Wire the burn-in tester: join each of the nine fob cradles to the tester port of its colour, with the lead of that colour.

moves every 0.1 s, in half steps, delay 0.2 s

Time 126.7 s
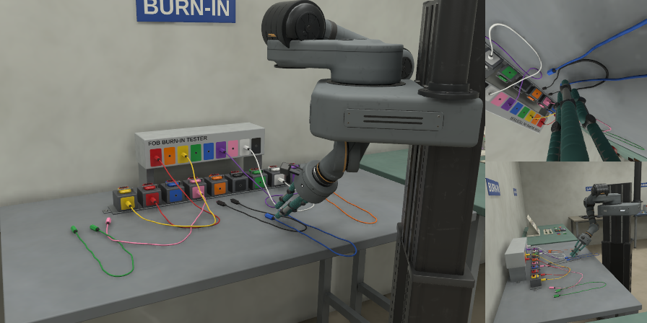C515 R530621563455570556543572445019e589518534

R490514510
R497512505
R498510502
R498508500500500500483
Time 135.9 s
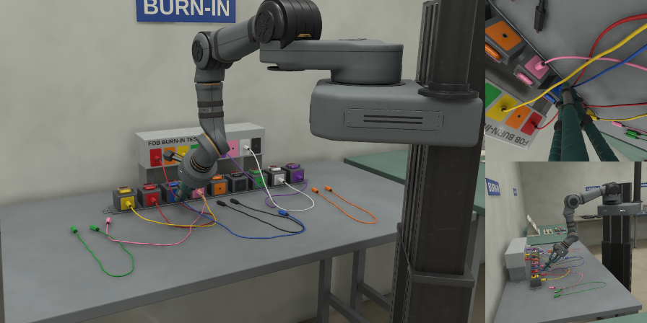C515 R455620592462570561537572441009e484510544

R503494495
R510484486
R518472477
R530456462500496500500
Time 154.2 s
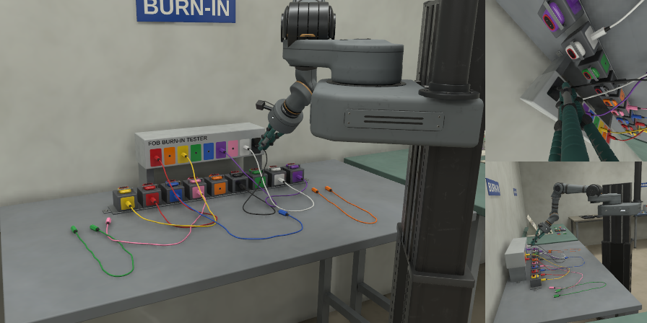C515 R521593647462571559538570440008e546485585

R501496494
R500496500
R497498505
R495500509
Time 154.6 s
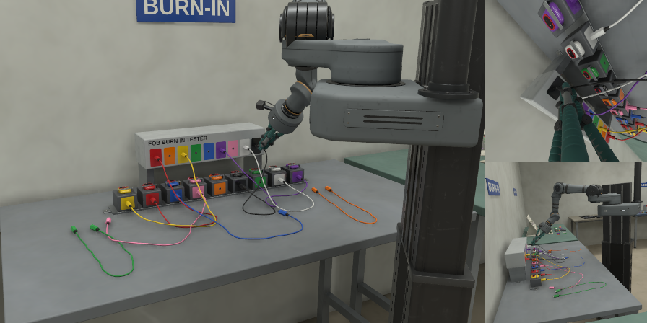C515 R522592646462571559538571440007e546485584

R495500509
R495498509
hold
hold
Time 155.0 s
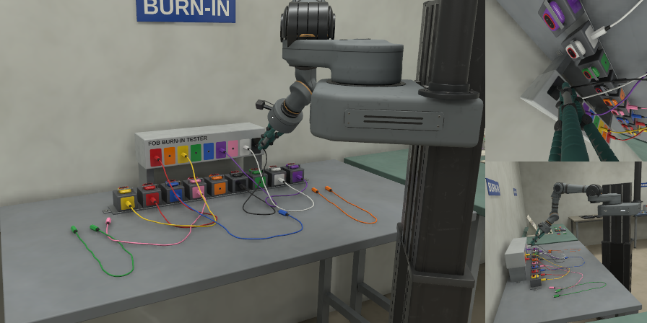C515 R521593647462572559538570440007e546485585

hold
R500498500
R501498494
R503504493
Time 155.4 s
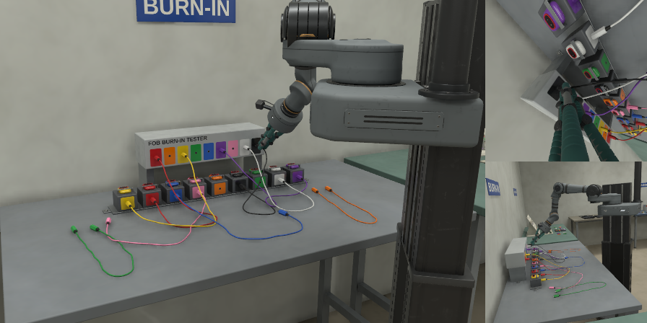C515 R521593648462572559538570440007e546485585

R503508495
R502506502
R499502506
R497502507
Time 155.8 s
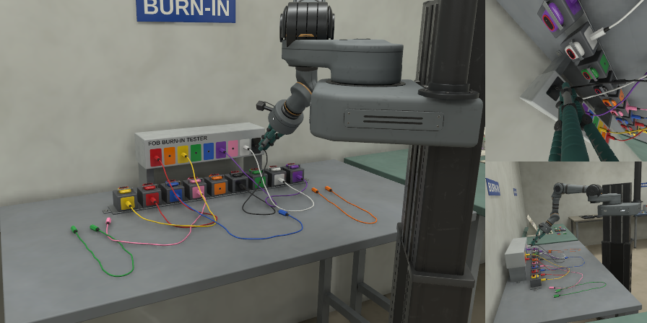C515 R522593647462571559538571440007e546485584

R496500511
R494500511
hold
hold
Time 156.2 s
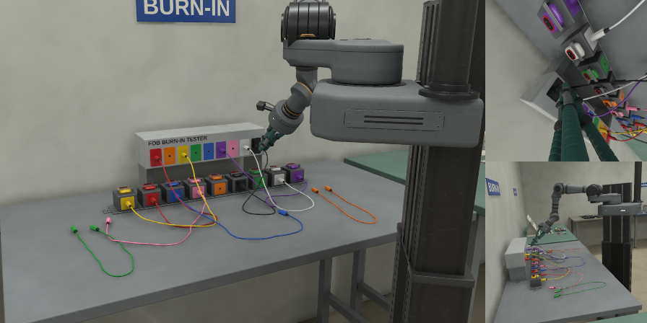C515 R522594647462571559538570440008e546486585

hold
R497500505
R500498498
R497492496
R495488497
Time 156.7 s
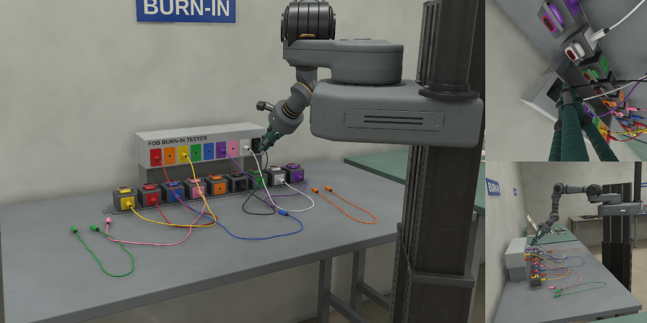C515 R522594647462571559538570440008e546486585

R498490500
R499496504
R497500509
R496500511
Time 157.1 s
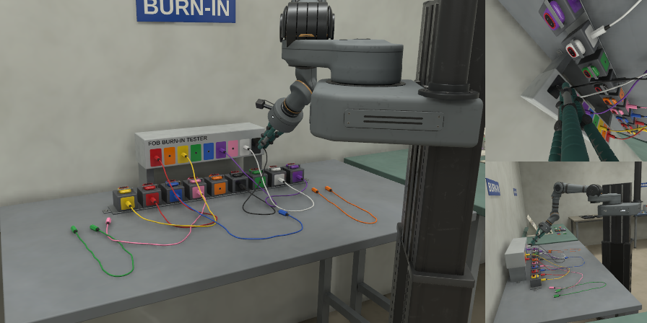C515 R521592647462571559538571440008e546484584

R494500511
hold
hold
hold
R497498505
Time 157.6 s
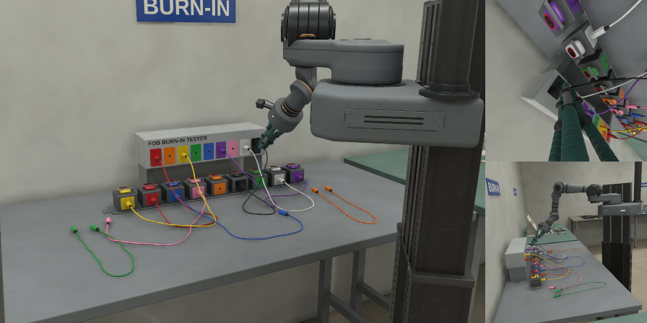C515 R521592647462572558538570439008e546484585

R500500500
R502504500
R504506501
R505504503
R501502504
